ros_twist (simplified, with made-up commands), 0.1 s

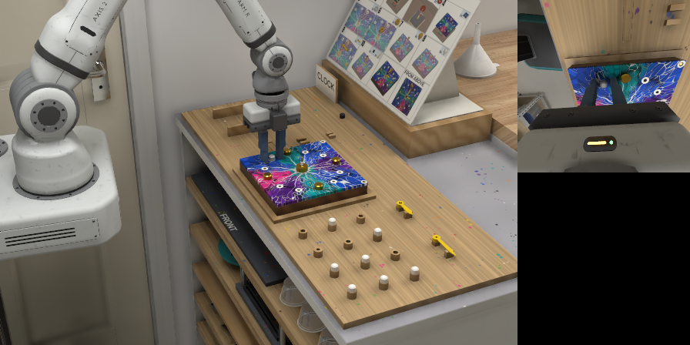R 505 52 60, -1 0 -100, 99 16 -1, 25. Base. Camera 115 -1494 952, 20 84 -51, 97 -24 -2

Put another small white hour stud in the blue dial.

twist: {linear: {x: 0.000, y: 0.000, z: 0.070}, angular: {x: 0.00, y: 0.00, z: 0.00}}
gripper: {position: 0.025}
cmd_vel: {linear: {x: 0.000, y: 0.000}, angular: {z: 0.00}}
